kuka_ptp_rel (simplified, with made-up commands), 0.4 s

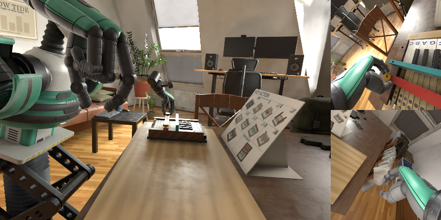R joints 144 97 -90 123 -89 92 -154, 420 -383 303, 1 0 -100, 100 -1 1, 22, tips 15 28 124, 24 65 125, 6 65 125, -10 40 66, -22 39 59. L joints 117 110 -103 123 51 -78 71, 409 534 92, 0 0 -100, -59 -81 0, 28, tips 15 -25 124, 24 -68 125, 6 -68 125, -10 -40 66, -22 -39 59. Torso joints 156. Base. Camera 545 -659 352, -12 97 -20, 99 14 5

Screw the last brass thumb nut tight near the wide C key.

R: PTP_REL {A1 -0.80, A2 0.07, A3 0.63, A4 0.00, A5 0.02, A6 -0.16, A7 -0.06}
L: PTP_REL {A1 1.52, A2 5.36, A3 -0.20, A4 -1.37, A5 8.38, A6 12.53, A7 -25.35}
L: GRIP(22.6)
L: SET_thumb({thumb_x 0.2, thumb_y 3.0, thumb_z 1.1})
L: SET_index({index_x -0.9, index_y -0.7, index_z 0.2})
L: SET_middle({middle_x 1.0, middle_y 3.8, middle_z 1.1})
